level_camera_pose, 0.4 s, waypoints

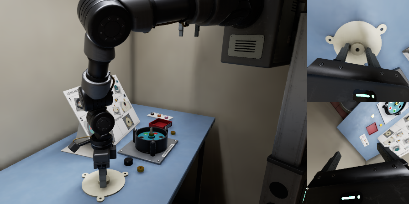R 183 -9 1179, 0 100 0, -76 0 -65, 110. L -156 460 627, 0 100 1, -18 0 98, 51. Base. Camera 479, 1 29 96, 100 -2 0
R546498545500600500424500435110 L461615407500600501482500598051 B500500500

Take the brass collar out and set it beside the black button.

L463608409
